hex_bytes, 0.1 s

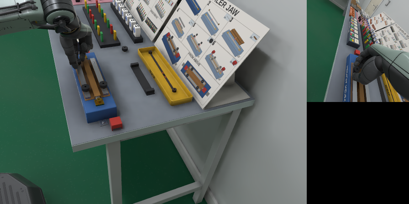R -221 483 710, 1 100 0, 3 0 100, 26, tips 20 34 148, 30 78 150, 8 79 150, -13 49 80. Base. Camera 1361, 5 68 73, 100 -7 0

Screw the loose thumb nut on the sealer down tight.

7F88008017F98025DBC62800800800800800800800800800800800800800800800
